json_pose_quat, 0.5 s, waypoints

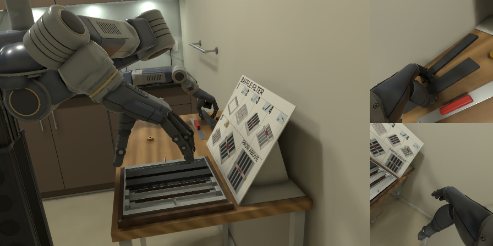R 330 -471 1137, 0 0 -100, 100 0 0, 96, tips 15 -12 123, 21 106 124, 4 106 125, -13 107 122, -28 104 102. L 622 373 897, 0 0 -100, -100 -1 0, 29, tips 15 -23 124, 24 -68 125, 6 -68 125, -10 -41 58, -22 -41 52. Base. Camera 317 -968 1370, 14 93 -34, 98 -17 -7
{"right": {"position": [0.330, -0.471, 1.137], "rotation": [0.000, -0.707, -0.707, 0.002], "gripper": 0.096, "thumb": [0.015, -0.012, 0.123], "index": [0.021, 0.106, 0.124], "middle": [0.004, 0.106, 0.125], "ring": [-0.013, 0.107, 0.122], "little": [-0.028, 0.104, 0.102]}, "left": {"position": [0.622, 0.373, 0.897], "rotation": [0.001, 0.711, -0.703, -0.001], "gripper": 0.029, "thumb": [0.015, -0.023, 0.124], "index": [0.024, -0.068, 0.125], "middle": [0.006, -0.068, 0.125], "ring": [-0.010, -0.041, 0.058], "little": [-0.022, -0.041, 0.052]}, "base": [0.000, 0.000, 0.000]}

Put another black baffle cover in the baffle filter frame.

{"right": {"position": [0.329, -0.471, 1.137]}, "left": {"position": [0.576, 0.331, 0.944], "rotation": [0.001, 0.631, -0.776, -0.012], "gripper": 0.015, "thumb": [0.016, -0.039, 0.121], "index": [0.023, -0.061, 0.123], "middle": [0.006, -0.061, 0.123], "ring": [-0.010, -0.044, 0.055], "little": [-0.022, -0.042, 0.051]}}
